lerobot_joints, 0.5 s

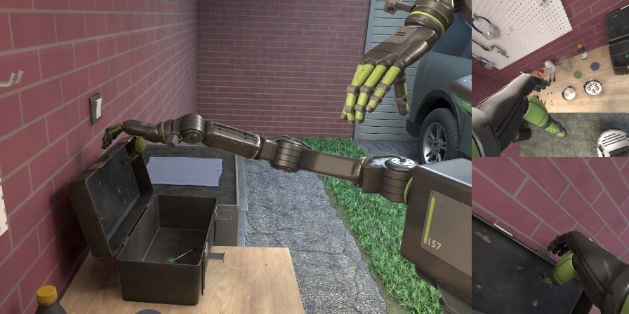R joints 88 60 -63 56 37 -37 36, 677 -634 332, 58 -33 -74, 64 -37 67, 50, tips 15 14 124, 21 79 125, 4 79 125, -12 80 121, -28 81 110. L joints 156 8 -93 66 116 -102 60, 361 -14 560, 0 0 -100, -100 0 0, 96, tips 15 12 123, 21 -106 124, 4 -106 125, -13 -107 122, -28 -104 102. Torso joints 436. Camera 868 496 701, -42 -85 -32, -90 43 3
{"right_j1.pos": 87.7, "right_j2.pos": 60.2, "right_j3.pos": -63.3, "right_j4.pos": 55.6, "right_j5.pos": 36.9, "right_j6.pos": -37.1, "right_j7.pos": 35.7, "right_grip.pos": 52, "right_thumb_x.pos": 14.7, "right_thumb_y.pos": 14.2, "right_thumb_z.pos": 124.4, "right_index_x.pos": 21.4, "right_index_y.pos": 79.4, "right_index_z.pos": 125.3, "right_middle_x.pos": 4.4, "right_middle_y.pos": 79.4, "right_middle_z.pos": 125.0, "right_ring_x.pos": -12.2, "right_ring_y.pos": 80.1, "right_ring_z.pos": 121.4, "right_little_x.pos": -28.0, "right_little_y.pos": 81.2, "right_little_z.pos": 109.7, "left_j1.pos": 155.9, "left_j2.pos": 7.7, "left_j3.pos": -93.1, "left_j4.pos": 65.5, "left_j5.pos": 116.1, "left_j6.pos": -102.3, "left_j7.pos": 60.1, "left_grip.pos": 100, "left_thumb_x.pos": 15.0, "left_thumb_y.pos": 12.0, "left_thumb_z.pos": 123.1, "left_index_x.pos": 21.1, "left_index_y.pos": -105.6, "left_index_z.pos": 124.2, "left_middle_x.pos": 4.0, "left_middle_y.pos": -106.2, "left_middle_z.pos": 125.3, "left_ring_x.pos": -12.5, "left_ring_y.pos": -106.9, "left_ring_z.pos": 121.5, "left_little_x.pos": -28.1, "left_little_y.pos": -104.4, "left_little_z.pos": 102.2, "t1.pos": 436.3}

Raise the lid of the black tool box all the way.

{"right_j1.pos": 87.6, "right_j2.pos": 64.9, "right_j3.pos": -62.1, "right_j4.pos": 65.7, "right_j5.pos": 35.8, "right_j6.pos": -43.0, "right_j7.pos": 38.8, "right_grip.pos": 52, "right_thumb_x.pos": 14.8, "right_thumb_y.pos": 14.3, "right_thumb_z.pos": 124.4, "right_index_x.pos": 21.5, "right_index_y.pos": 79.0, "right_index_z.pos": 125.3, "right_middle_x.pos": 4.5, "right_middle_y.pos": 79.5, "right_middle_z.pos": 125.0, "right_ring_x.pos": -12.3, "right_ring_y.pos": 79.9, "right_ring_z.pos": 121.5, "right_little_x.pos": -28.0, "right_little_y.pos": 81.4, "right_little_z.pos": 109.7, "left_j1.pos": 156.0, "left_j2.pos": 7.7, "left_j3.pos": -93.1, "left_j4.pos": 65.6, "left_j5.pos": 116.1, "left_j6.pos": -102.3, "left_j7.pos": 60.1, "left_grip.pos": 100, "left_thumb_x.pos": 15.0, "left_thumb_y.pos": 12.0, "left_thumb_z.pos": 123.1, "left_index_x.pos": 21.1, "left_index_y.pos": -105.6, "left_index_z.pos": 124.2, "left_middle_x.pos": 4.0, "left_middle_y.pos": -106.2, "left_middle_z.pos": 125.3, "left_ring_x.pos": -12.5, "left_ring_y.pos": -106.9, "left_ring_z.pos": 121.5, "left_little_x.pos": -28.1, "left_little_y.pos": -104.4, "left_little_z.pos": 102.2, "t1.pos": 436.3}
